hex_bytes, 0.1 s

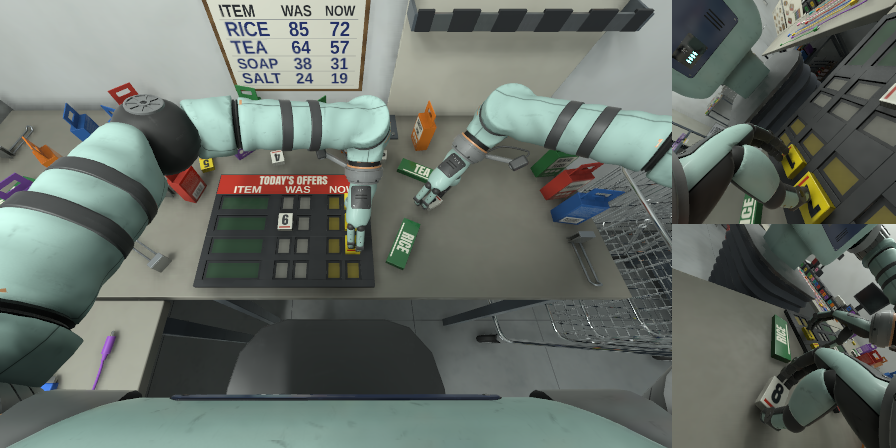R 211 480 303, 0 100 0, -84 0 -54, 32, tips 13 14 104, 18 59 105, 4 60 105. L 35 467 219, 0 100 -4, 0 4 100, 47, tips 14 -11 105, 18 -70 105, 4 -70 105. Base. Head 0 54. Camera 503, 0 89 45, 100 0 0

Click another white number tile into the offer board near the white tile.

7EA83F7738017FF8E1C8180080080080080080080080080082A8097AC8077EC7C54777FA8107F8800800800800800800800800800800800
